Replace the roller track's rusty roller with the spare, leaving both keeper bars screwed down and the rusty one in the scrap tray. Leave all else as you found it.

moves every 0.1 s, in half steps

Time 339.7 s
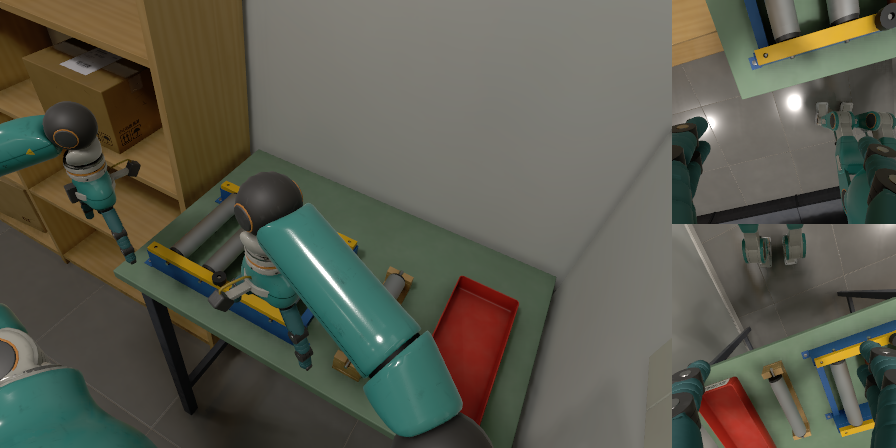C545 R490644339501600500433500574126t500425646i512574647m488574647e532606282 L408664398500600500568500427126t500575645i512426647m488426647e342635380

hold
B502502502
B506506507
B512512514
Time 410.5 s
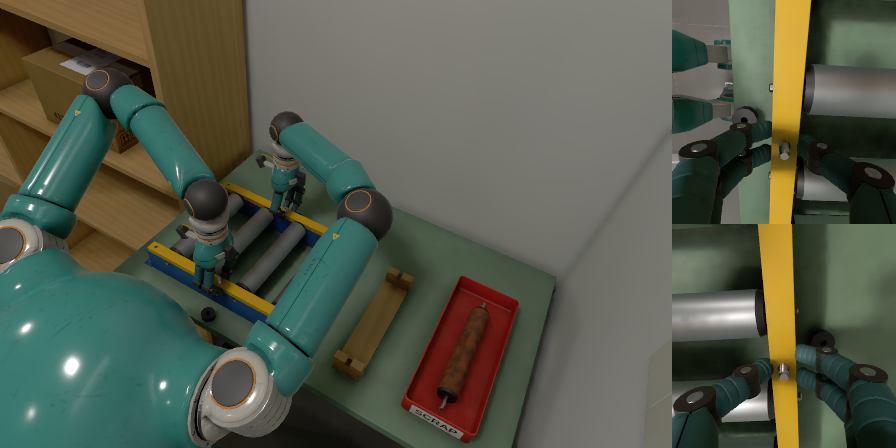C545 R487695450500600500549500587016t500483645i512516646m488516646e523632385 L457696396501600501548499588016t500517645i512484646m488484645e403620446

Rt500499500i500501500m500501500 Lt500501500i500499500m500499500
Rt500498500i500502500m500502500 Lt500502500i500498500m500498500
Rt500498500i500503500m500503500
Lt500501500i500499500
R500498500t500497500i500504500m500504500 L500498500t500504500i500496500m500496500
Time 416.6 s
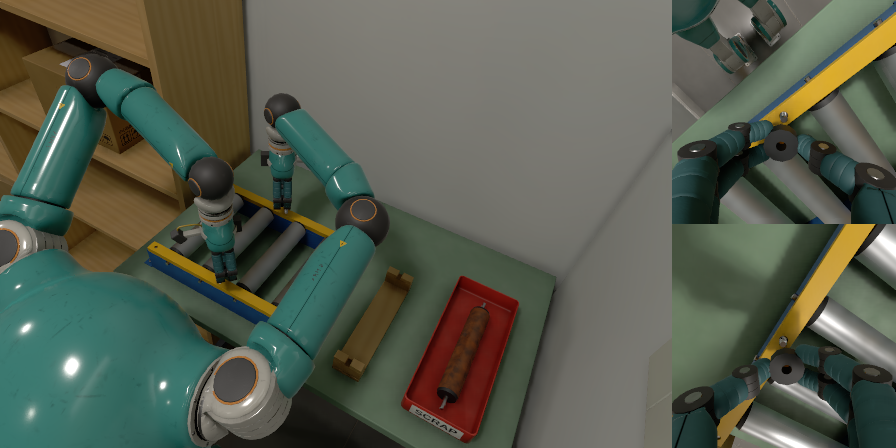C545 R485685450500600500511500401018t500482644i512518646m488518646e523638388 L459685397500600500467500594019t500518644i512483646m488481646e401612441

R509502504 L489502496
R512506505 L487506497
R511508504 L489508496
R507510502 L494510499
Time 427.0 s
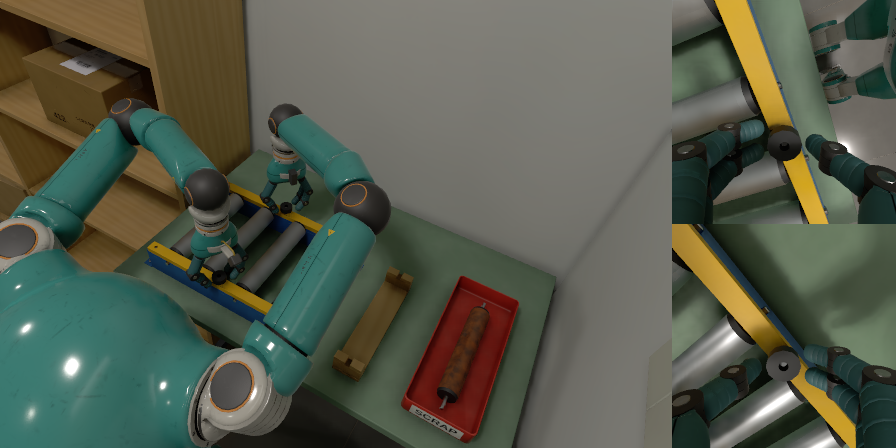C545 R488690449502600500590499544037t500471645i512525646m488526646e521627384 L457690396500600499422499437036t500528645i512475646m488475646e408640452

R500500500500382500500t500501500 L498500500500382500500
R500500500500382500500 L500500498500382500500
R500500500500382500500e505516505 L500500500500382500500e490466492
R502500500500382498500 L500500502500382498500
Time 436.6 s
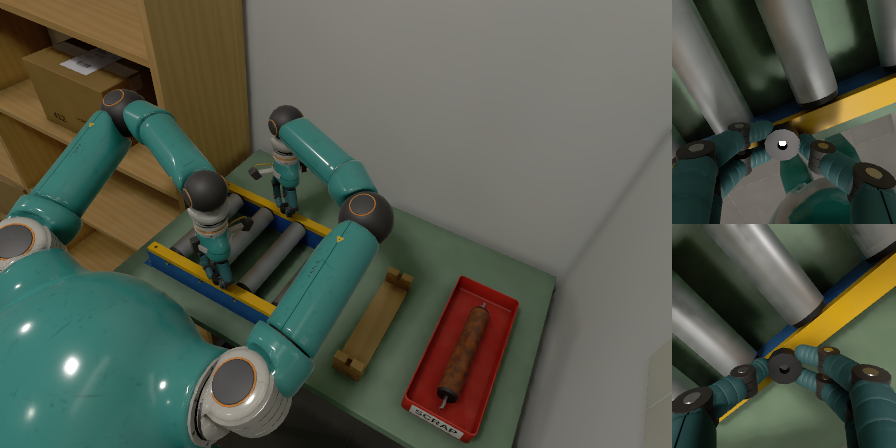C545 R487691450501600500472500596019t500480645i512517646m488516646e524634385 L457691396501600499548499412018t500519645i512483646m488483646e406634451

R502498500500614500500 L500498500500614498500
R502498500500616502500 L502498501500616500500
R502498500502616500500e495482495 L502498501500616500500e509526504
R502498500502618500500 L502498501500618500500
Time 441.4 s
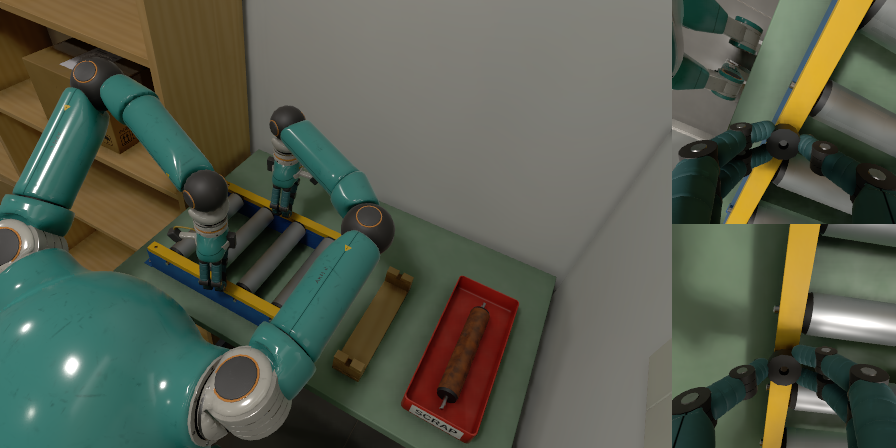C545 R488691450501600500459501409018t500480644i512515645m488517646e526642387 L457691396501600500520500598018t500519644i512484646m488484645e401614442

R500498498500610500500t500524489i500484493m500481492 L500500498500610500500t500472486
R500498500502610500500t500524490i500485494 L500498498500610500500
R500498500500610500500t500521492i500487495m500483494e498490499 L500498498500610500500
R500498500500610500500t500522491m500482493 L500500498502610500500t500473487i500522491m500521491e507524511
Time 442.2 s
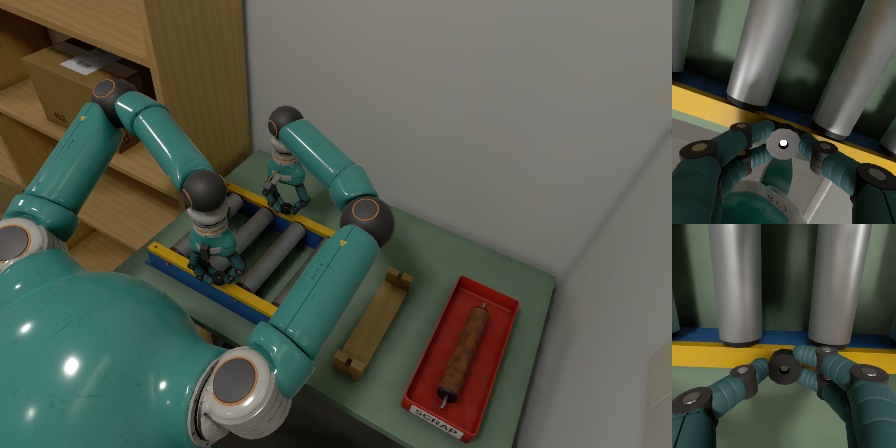C545 R487691449501600500413501550019t500480645i512515646m488517646e525637386 L457691396501600500596499471018t500519644i512484646m488484646e404627449

R502498501500610502500t500520492i500486495m500483493 L500500500500610500500
R502498501500610500500t500522490i500485494m500481492 L500498500500610500500t500475488m500520492e506528509
R502498501500612500500t500525489i500483493m500479491 L502498500500610500500
R502498501502612500500t500524489e497482495 L502498500500612500500e506528509
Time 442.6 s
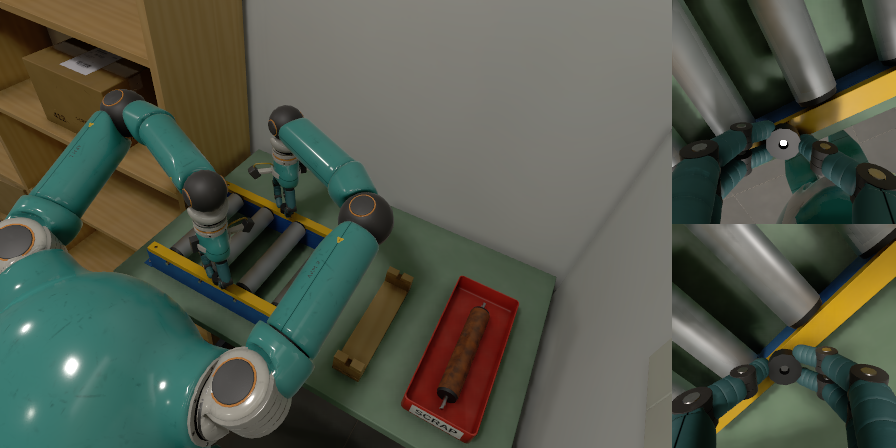C545 R487691450501600500478500598019t500480645i512515646m488517646e524635386 L457691396501600500543499410018t500519644i512484646m488484646e406634451

R502498500502612500500 L502498500500612500500
R504498499500610500500m500480491 L502498500500610500500e507522504
R504498499500612500500 L502498500498610500500
R504498499500612500500e493480496 L502498500498610500500
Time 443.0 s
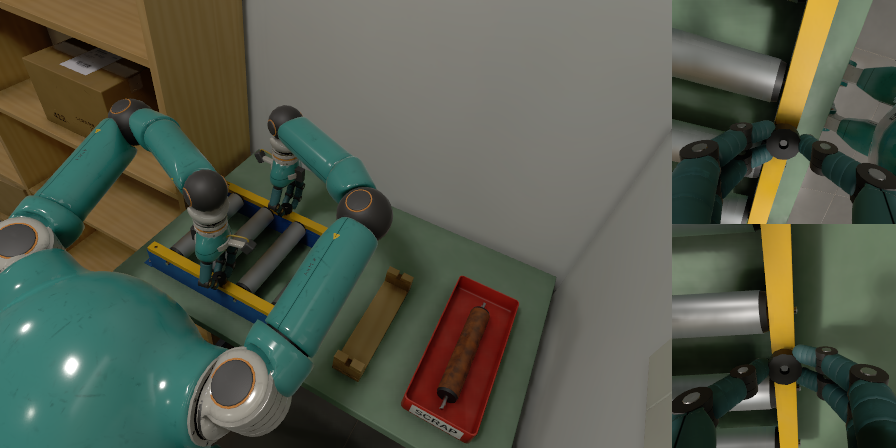C545 R487691450501600500558499581019t500480645i512515646m488517646e523631385 L456691396500600499462499408018t500520644i512484646m488484646e408640452

R504498499500610502500 L502498500500612500500
R504498499502610500500 L501498498500610500500t500476489i500520492m500519492e511524502
R503498497500612500500t500523490i500485494m500480492 L503498497500610500500
R501498498500606500500e491480496 L503498497500606500500e506512501
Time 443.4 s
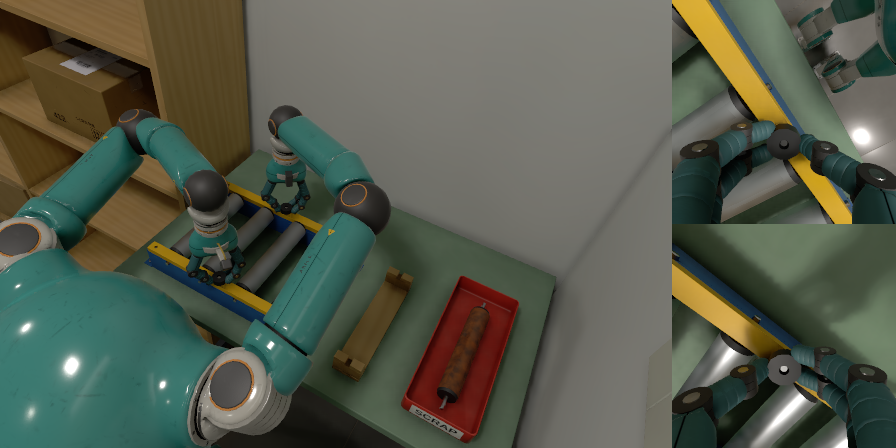C545 R487691450501600501599499513018t500480645i512514645m488518646e522628384 L457691396500600500406500465019t500520644i512485646m488484646e410646452

R501498498500588500500 L501498498500590500500e498492500
R501498496500566500500t500522490i500489495 L501500498500566500500i500519492e498490500
R501498496500536500500t500521491m500480492 L501498498500534500500t500476489i500518492m500518492
Rt500520491i500490495m500481492 L501498498500512500500
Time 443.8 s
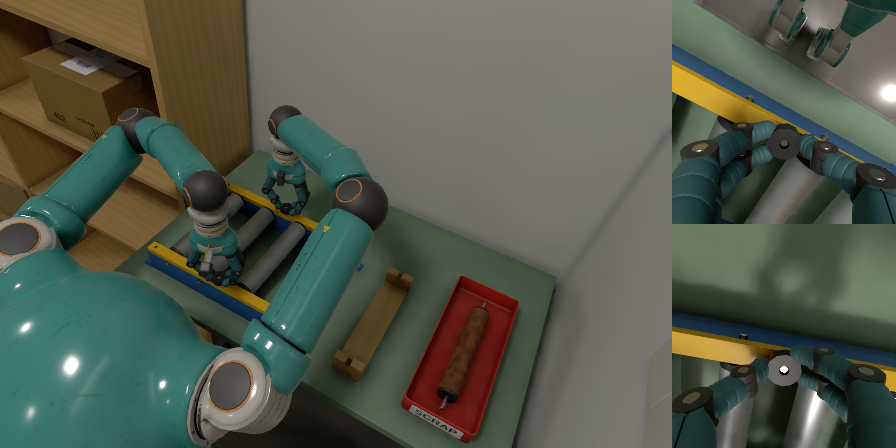C545 R488691450501600501596499474018t500480645i512513645m488518646e520625384 L457691396500600500400500504019t500520645i512485646m488484646e410646452

hold
Ri500490496 Lm500517493
Rt500513495i500493497m500487495 Lt500484494i500512495m500512496
R501496496t500503499i500498499m500497499 L501496498t500496499i500503499m500503499
R501490496t500499500i500501500m500501500 L501488498t500501500i500499500m500499500
R499478496t500498500i500503500m500502500 L501470498t500502500i500498500m500498500
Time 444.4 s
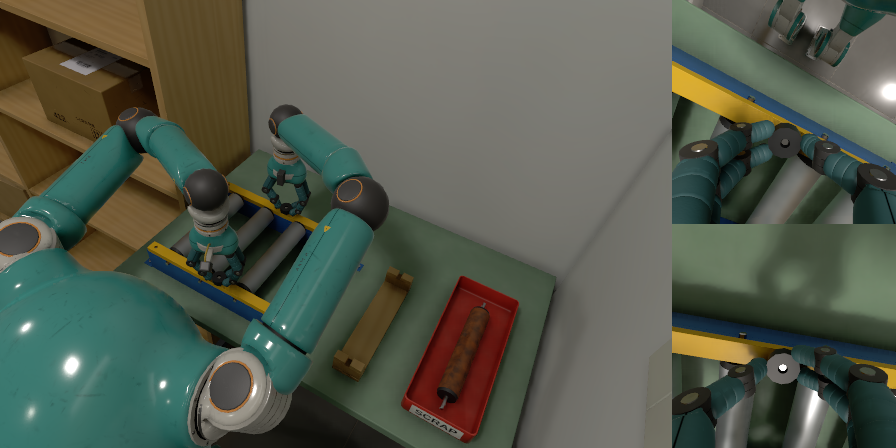C545 R488691450501600500596499473021t500478645i512514646m488518647e520625384 L457690396500600500400500504022t500522645i512484646m488483646e410645452

R499460496t500498500i500503500m500504500 L498448500t500502500i500496500m500497500
R502442493t500496500i500507500m500506500 L487430507t500505500i500491500m500492500e473434492
R507430486t500488500i500516501m500513500 L473416515t500512500i500485500m500486500e453422493
R515426468t500490500 L452408524t500509500e436436497
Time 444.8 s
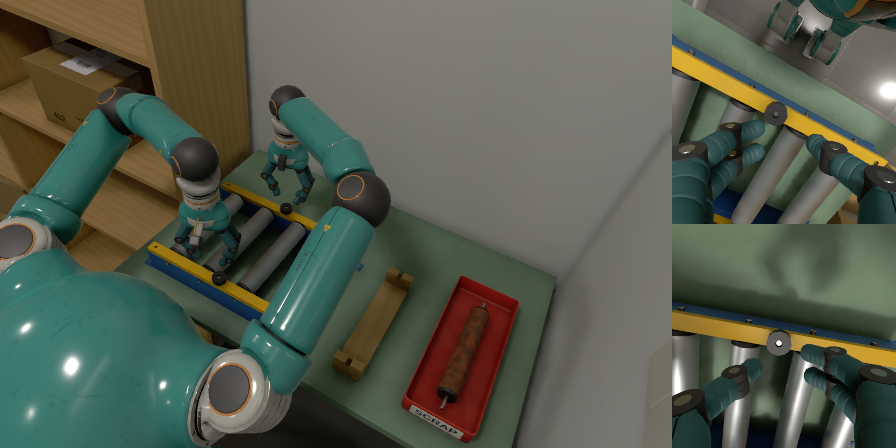C545 R489677447501600501596499473039t500470645i512525646m488528647e520620381 L453673398500600500400500505041t500530645i512473646m488473646e404633451

R524424453 L443412530t500506500m500492500e419438495
R528428446i500505500 L453434526e431454494
R528438446 L469460516e462480497
R523456460 L487482507e485490497
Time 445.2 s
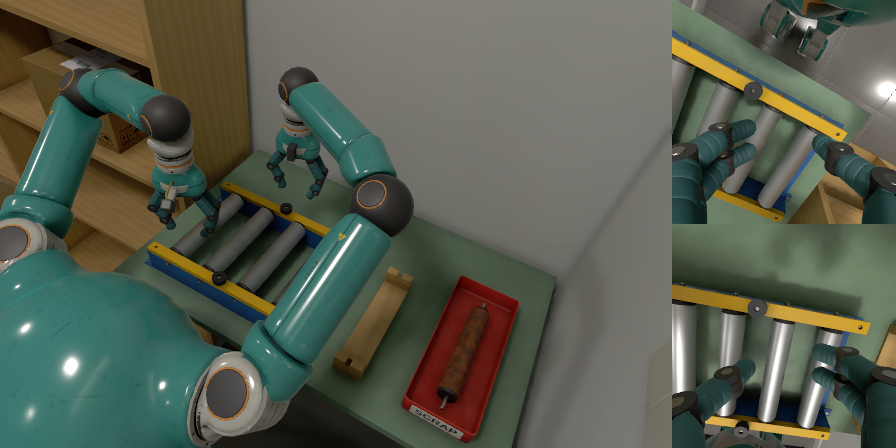C545 R494663437501600501596499473049t500466645i512532646m488533647e526612371 L444661403501600500400501505049t500534645i512468646m488468646e390624450

R515474476 L499496502e498496499
hold
hold
R500500500
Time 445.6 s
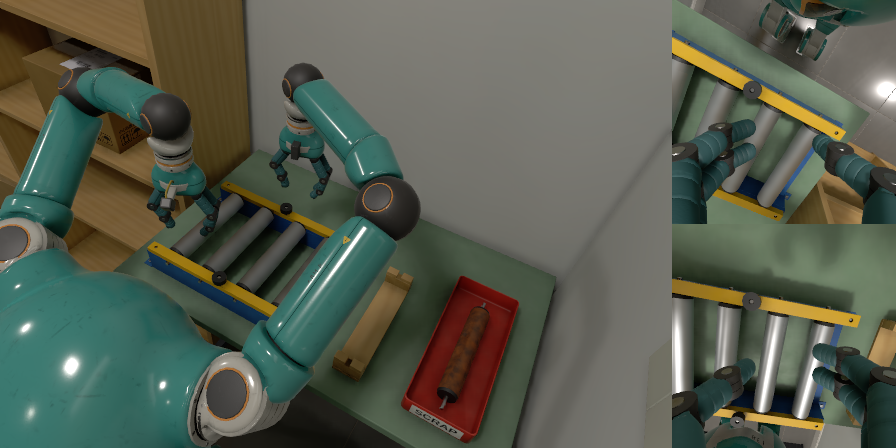C545 R496660434501600501596499473049t500466645i512533646m488533647e528611368 L443660403500600500400500505049t500534645i512468646m488468646e390624450

R500500500
L500500500
hold
hold
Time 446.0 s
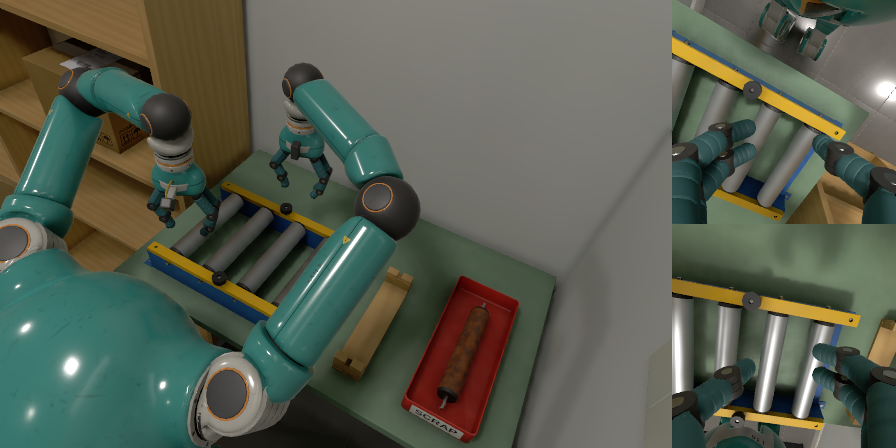C545 R496660434501600500596499473049t500466645i512533646m488533647e527611368 L443660403500600500400500505049t500534645i512468646m488468646e390624450

hold
hold
hold
hold
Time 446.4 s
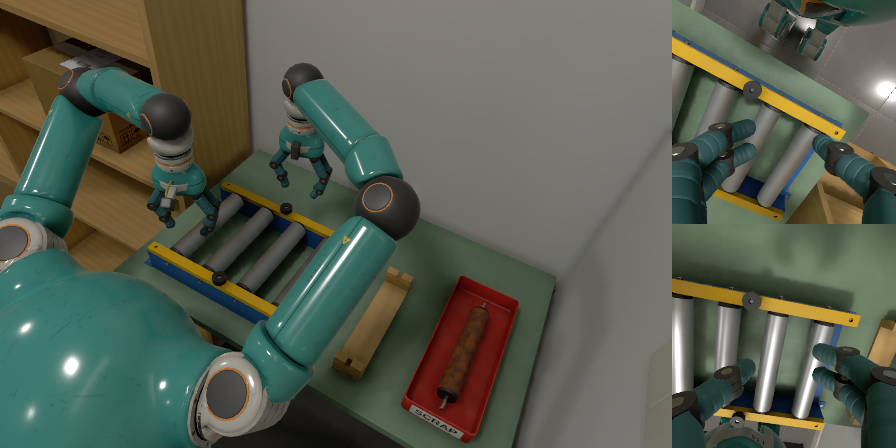C545 R496660434501600500596499473049t500466645i512533646m488533647e527611368 L443660403500600500400500505049t500534645i512468646m488468646e390624450

done
